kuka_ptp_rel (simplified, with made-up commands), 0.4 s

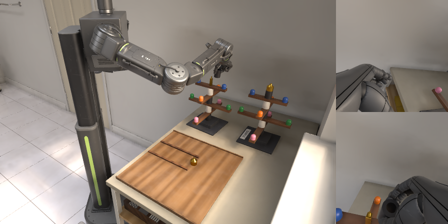R joints 63 26 -55 81 79 -64 16, 584 -17 334, -26 37 -89, 81 58 0, 23, tips 13 20 104, 20 55 105, 5 56 105, -8 36 47, -18 35 43. L joints -40 14 13 134 21 -36 76, 370 260 200, 61 -61 -51, -63 -76 16, 81, tips 13 10 103, 18 -89 104, 3 -90 105, -11 -90 102, -24 -88 86. Torso joints 877. Base. Camera 257 -1151 742, 5 87 -49, 100 -6 -1

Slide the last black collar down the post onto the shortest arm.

R: PTP_REL {A1 -0.27, A2 -0.47, A3 -1.44, A4 3.61, A5 -3.52, A6 0.50, A7 4.19}
R: GRIP(8.4)
L: PTP_REL {A1 -0.03, A2 0.03, A3 0.03, A4 -0.01, A5 0.05, A6 0.04, A7 0.00}
